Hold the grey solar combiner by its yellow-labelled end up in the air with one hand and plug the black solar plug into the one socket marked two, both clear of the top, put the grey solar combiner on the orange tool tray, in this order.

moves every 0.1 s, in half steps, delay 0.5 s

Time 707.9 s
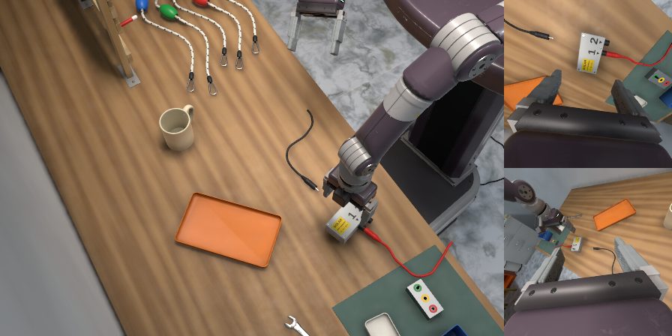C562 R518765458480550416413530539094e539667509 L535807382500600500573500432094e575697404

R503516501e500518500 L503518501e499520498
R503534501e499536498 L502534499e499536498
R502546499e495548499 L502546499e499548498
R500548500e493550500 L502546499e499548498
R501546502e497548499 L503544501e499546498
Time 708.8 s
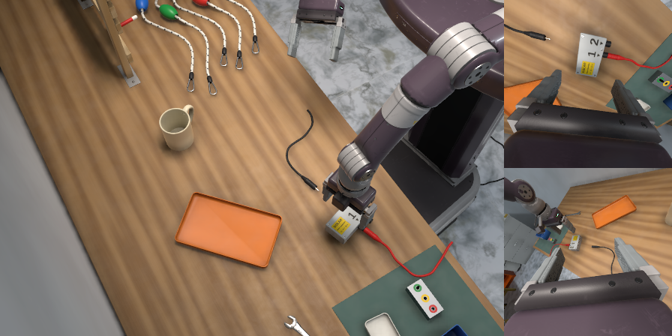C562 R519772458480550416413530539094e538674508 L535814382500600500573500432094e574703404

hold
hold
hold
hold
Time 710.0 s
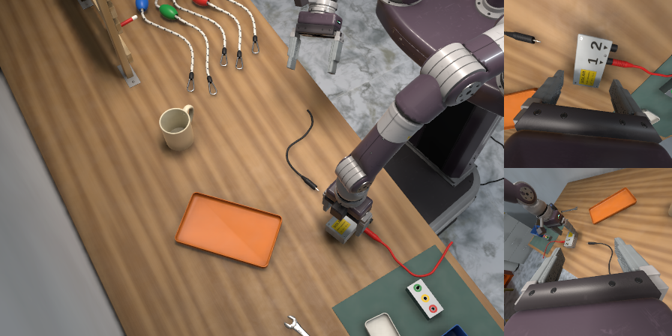C562 R518782458480550416413530539094e539684509 L536826382500600500573500432086e574715404

L500512500
L501506502
hold
hold
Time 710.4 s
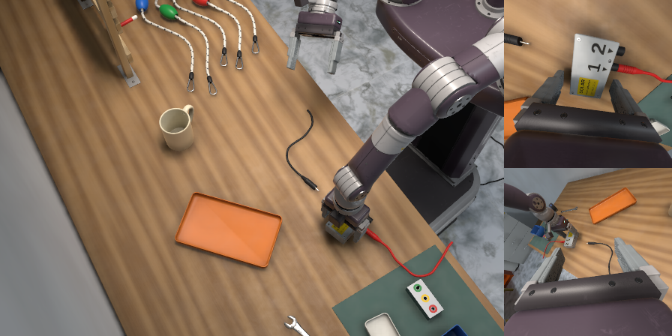C562 R518782458480550416413530539094e539684509 L535837382500600500573500431086e572723402

L502498499
L502498499500500500460
L503498501500500500460
L503498501500500500460
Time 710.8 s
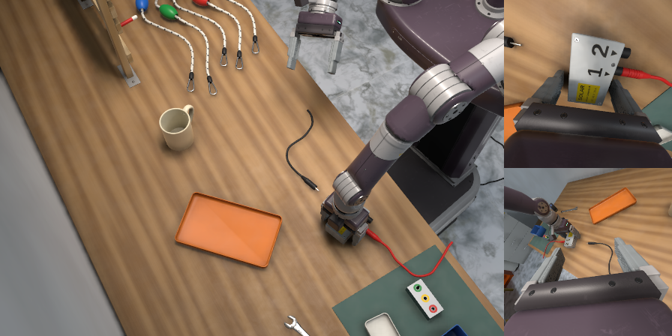C562 R518782458480550416413530539094e539684509 L535840382500600500573500431086e571726402

L503498501500500500490
L502498499500500500490
L500498500500500500490
hold
hold
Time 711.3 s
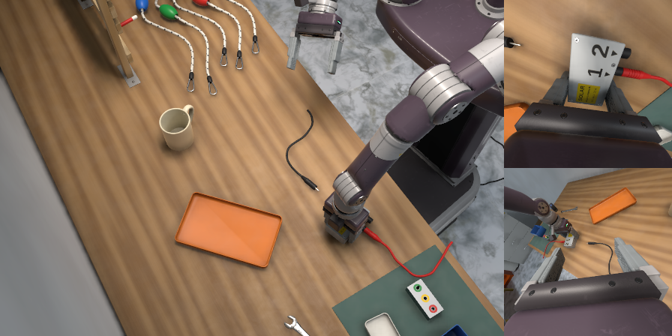C562 R518782458480550416413530539094e539684509 L535840382500600500573500431064e571726402

L503498501
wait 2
L503492501
L503484501500498500500
L502474499500492500500
L503468498500486500500
L507466496500474500500
L509468495500462500500
L512472493502454499500
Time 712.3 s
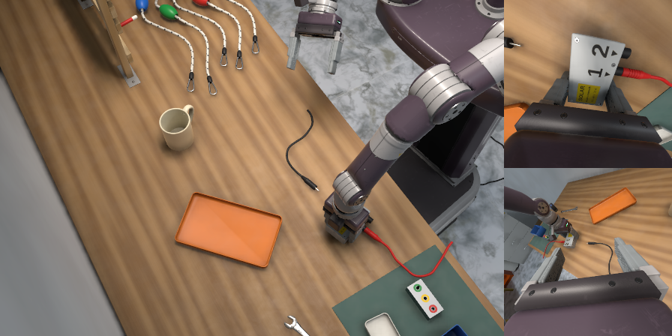C562 R518782458480550416413530539094e539684509 L535840382500600500573500431064e571726402

L513480490502448499500
L513486487500444500500
L513490487500444500500
L515494486500444500500
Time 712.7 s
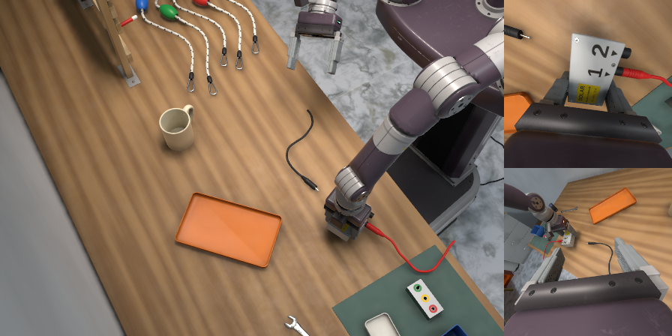C562 R518782458480550416413530539094e539684509 L536834381500600500580500440064e573721402

L515494486500444500500
L513496487500444500500
L512496488500444500500
L512498488500444500500
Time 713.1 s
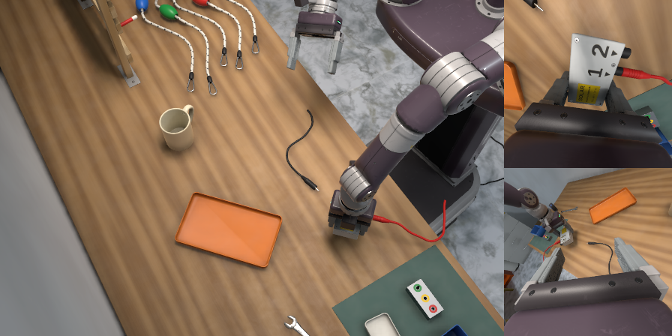C562 R518782458480550416413530539094e539684509 L538830379500600500597500475064e575717401

L512498488500446500500
L511500491500446500500
L511502491500444500500
L511506491500446500500
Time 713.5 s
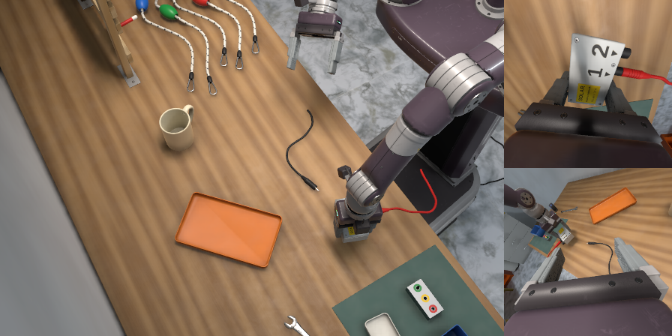C562 R518782458480550416413530539094e539684509 L541829376500600500598500518064e577716399

L509510492500450500500
L507514496501456502500
L505516497499464503500
L505516497498476501500
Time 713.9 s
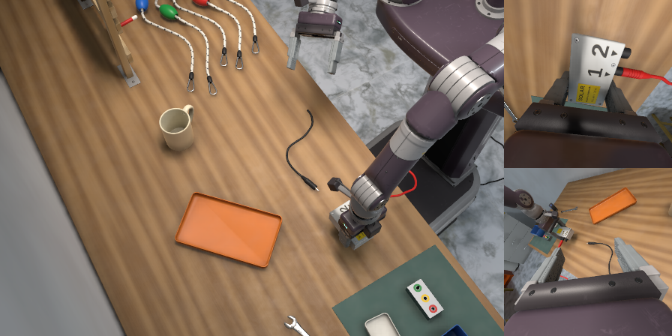C562 R518782458480550416413530539094e539684509 L543829374500600500582500557064e578716398

L504512500500486500500
L503506501
L503500501500498500500
hold
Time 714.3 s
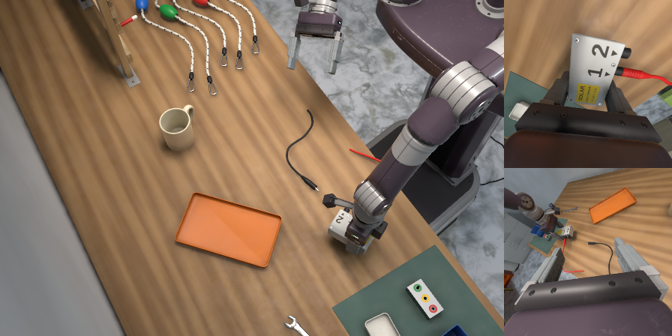C562 R518782458480550416413530539094e539684509 L545832372500600500554500584064e578718396

hold
R503500498502496499482 L501504502
R505502492503492498461 L501508502
R503504486505486497500 L501514502
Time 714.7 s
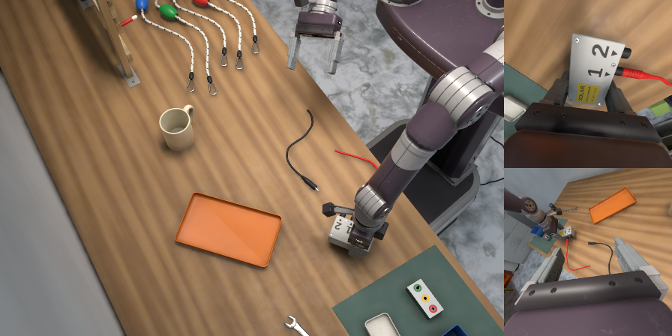C562 R518782458480550416413530539094e539684509 L545835372500600500543500590064e578721395

R505504481507478496479 L502518499
R506508475510472494500 L502516499
R507510468512466493500 L501510502
R508512467513464495500 L501504502
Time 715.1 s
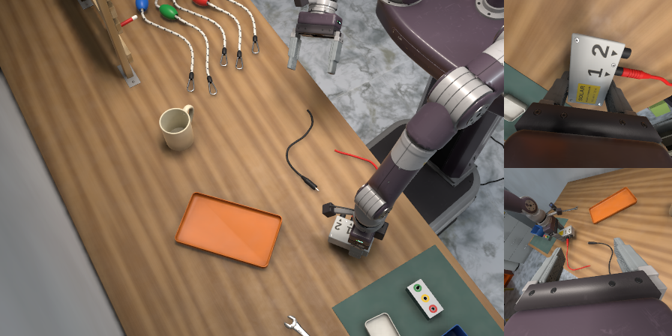C562 R519782458481551416413530538077e539684508 L545836372500600500543500590064e578721395

R508514467514464496500
R507516468517464497500
R507520468518464499500 L503500501501500502522
R505522469517464501500
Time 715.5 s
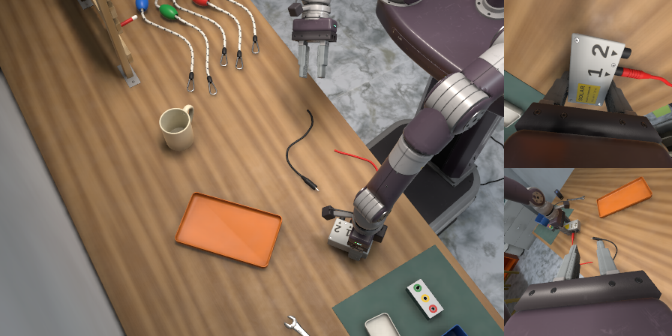C562 R519784454496556417409532526034e536684505 L545840372500600500543500590064e577724395

R504524467518464503500
R502528468519464508500
R502532468518466510500
R501534467519468512500 L501498502503500505500
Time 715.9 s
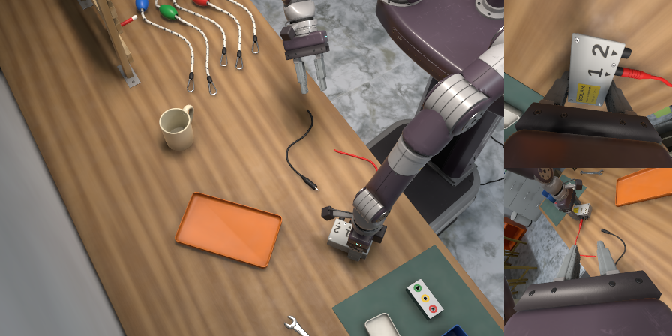C562 R521788446520565426406534503034e532685497 L545840372500600500543500590064e577725395

R499536468518468515500 L501496502504500511500
R498540466516468519500 L501492502510500520500
R497544464515470521500 L501490502514500527500
R497546464513470522500 L502488499514500531500
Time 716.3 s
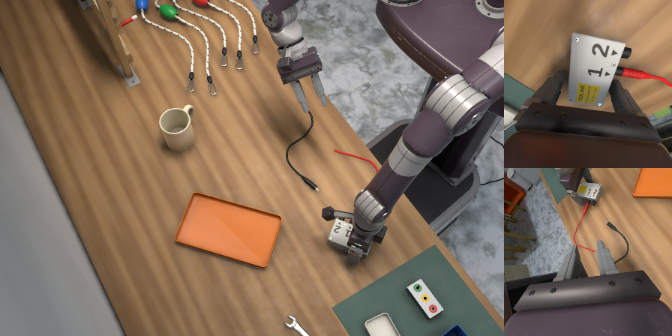C562 R521794439537574445407532481034e528689487 L545840372500600500543500590086e577725395

R495546464510472524500 L502488499516500535500
R494550462508474525500 L498488501517500536500
R494550462506476526500 L498488504517500536500
R493548465504478526500 L496488505516500535500
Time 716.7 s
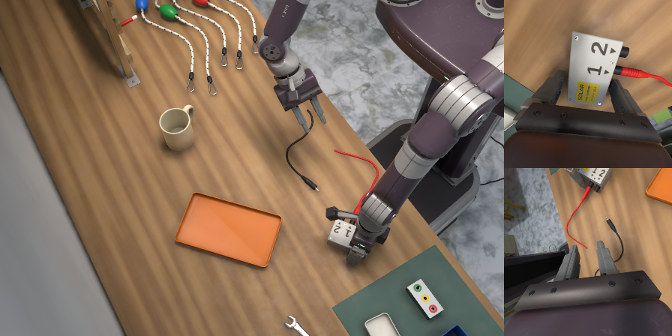C562 R520803432540585465411526462034e527694475 L545840372491600504543500590086e579724393

R493544469500480523500 L493490504518500534500
R495536475500484519500 L493490504517500532500
R496528481500488516500 L495492503512500528500
R497518490500492512500 L498494504507500519500
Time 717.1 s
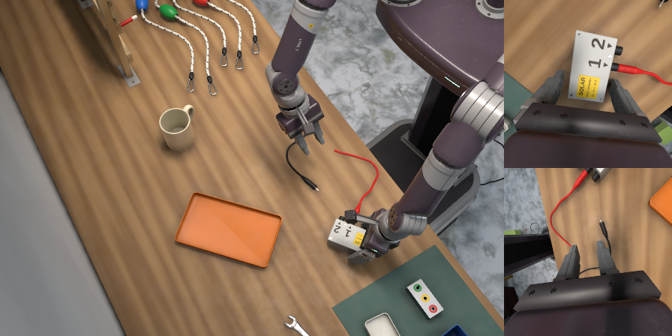C562 R519813424531593481418516445034e529702464 L545838372468593515542500591086e589725390

R500508496500496507500 L499496503503500510500
R500502500 L499496503
hold
hold
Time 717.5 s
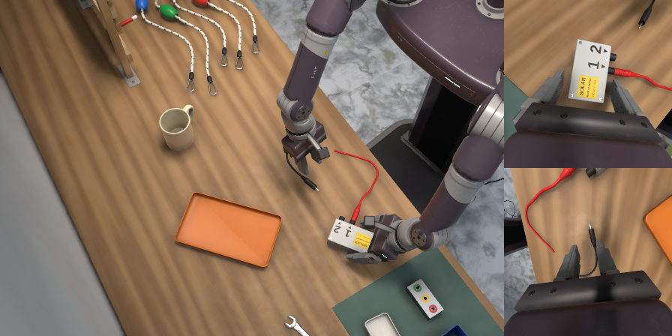C562 R518824417517598487426504433034e532709456 L544836372446580525542500591086e597730387

hold
hold
hold
R500496504 L500498504
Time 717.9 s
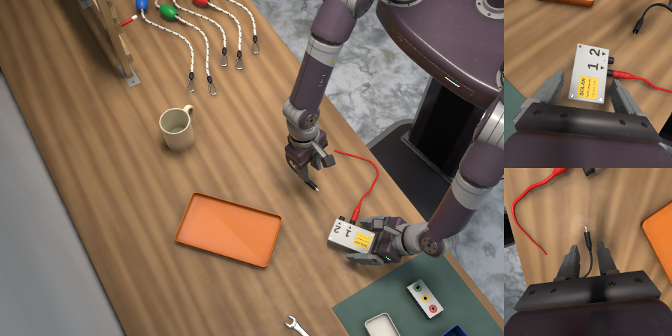C562 R517826415512599488429500430034e533711453 L543835373439574528542500591086e599733386

hold
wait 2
R502508503500500500497 L499498503500500500497
R504518502500500500495 L499500503
R504528500 L498502504
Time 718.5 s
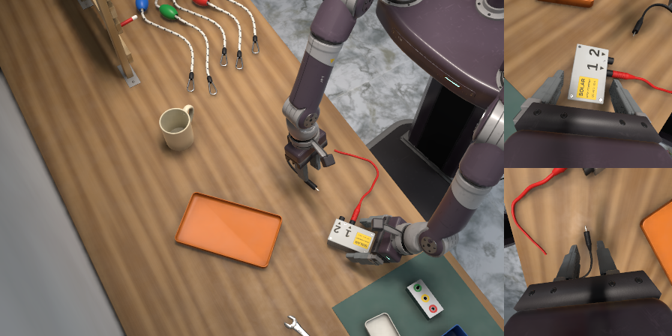C562 R517826415512599488429500430034e533711454 L543835373439574528542500591086e599733386

R504538500 L498504504500500500495
R505542501500498500500 L498506504
R503540501 L498506504
R503530501 L498506504
R503518501 L498504504
